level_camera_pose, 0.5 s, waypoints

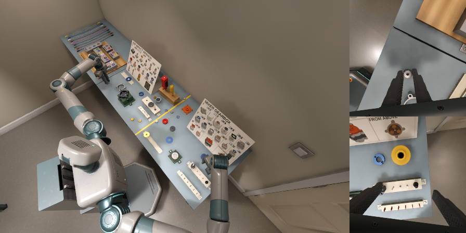R 201 1020 179, 0 100 0, 42 0 -91, 128. L -632 1120 1002, 0 100 0, 28 0 96, 23. Base. Camera 1173, -1 87 49, 100 1 0
R550755295500600500542500409128 L342780501500600500528500596023 B500500500

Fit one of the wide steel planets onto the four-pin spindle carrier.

L378755470500600499533500595000
